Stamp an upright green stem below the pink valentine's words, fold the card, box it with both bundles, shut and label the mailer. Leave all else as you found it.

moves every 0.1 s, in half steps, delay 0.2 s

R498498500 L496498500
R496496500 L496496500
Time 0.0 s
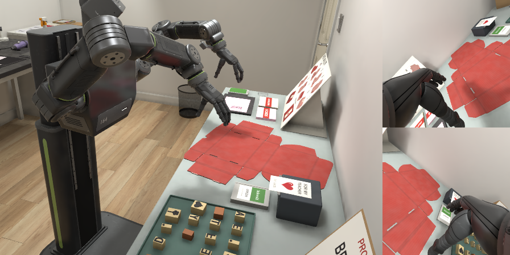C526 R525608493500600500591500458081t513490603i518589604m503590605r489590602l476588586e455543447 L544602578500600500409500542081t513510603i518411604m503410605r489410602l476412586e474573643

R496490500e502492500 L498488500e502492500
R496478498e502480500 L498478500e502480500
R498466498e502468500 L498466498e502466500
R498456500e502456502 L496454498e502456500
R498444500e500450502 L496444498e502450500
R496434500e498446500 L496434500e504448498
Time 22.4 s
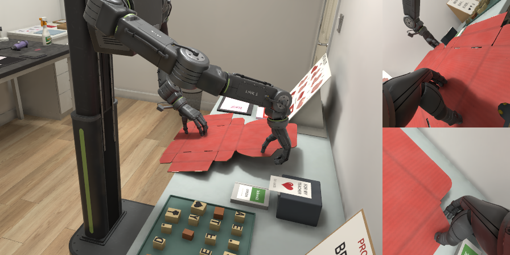C526 R574640492457590511587544476040t513513604i518566605m503565605r490566602l477568592e503565478 L513654556527596493424526560070t513502604i517419606m503419605r490419602l477419590e474600646

L506500500507500525500
L506500500508500529500t500497500i500501500m500501500
L506500500509500531500t501490501i500504501m500503501
Ri499499500 L506502498510500533500t501482501i500508501m500505501
Ri499498500 L504502499510500533500t501483500i500508501
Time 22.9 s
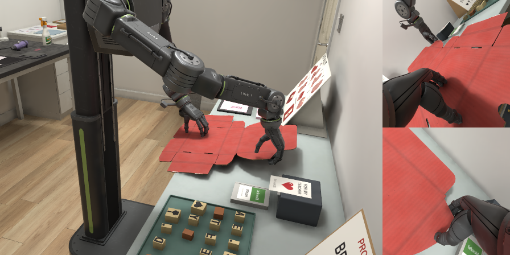C526 R570640493458590512587544476040t513513604i518567605m503565605r490566602l477568592e500566472 L514654555513599496421512561068t512501605i517420606m504420605r490419602l477419590e479600646

R496492501499500498500e500490492 L504504501509500531500t500491499i500506500
R487462504497496490500 L501506502507502523500t500501499i500504500m500502500
R473428506494490481500 Lt499508500i500501500m500500501
R457412510495482474500 L495508504504500507500t499513499i500500499m500501501r500503500l500502501
R445410512496476472500i501498500 Lt500514499i500495499m500497501r500499500l500499500
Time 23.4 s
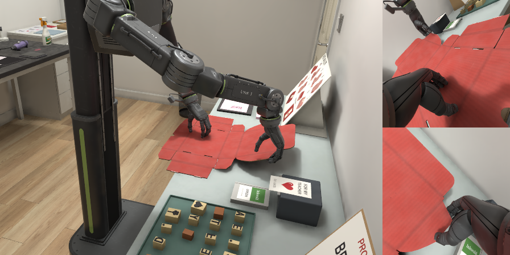C526 R570638493460591510588541477040t513513604i517566605m503565605r490566602l477568592e499565470 L515653555494600501421495561051t513487605i517424606m503423604r490419602l477419590e486600644

R436420515496472472500 Lm500497501r500499500
R439434513497474476500i501497500 Lm500497502
R477474507500490492500 Li500499500m501497502
R522520498503508512500 Lm501497502
R554558491505524524500 Lm501497502
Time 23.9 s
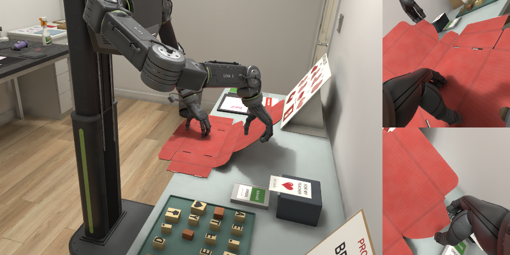C526 R559622495478597502597522491040t513513604i518566605m503565605r490566602l477568592e488558453 L514653555493600501421494561069t513502604i517419605m503421604r489419602l477420590e487600643

R559572489506528527500e565522579 Lm501497502
R542554494504522520500
R520530498
Lm500495502
Ri499499500 Lm500494502
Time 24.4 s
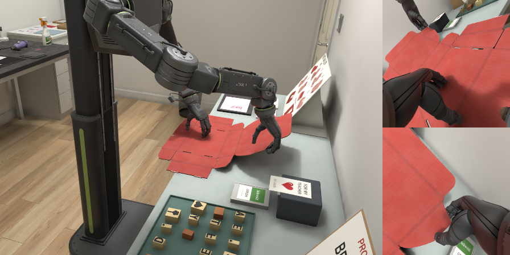C526 R568632493464593509591537479039t513513604i518565605m503565605r490566602l477568592e496561462 L515653555493600501421494561069t513502604i517419605m504421605r489419602l477420590e487600643

hold
Ri499500500 L499510502
Lm501494501
hold
R499500498i501499500
Lm500493501
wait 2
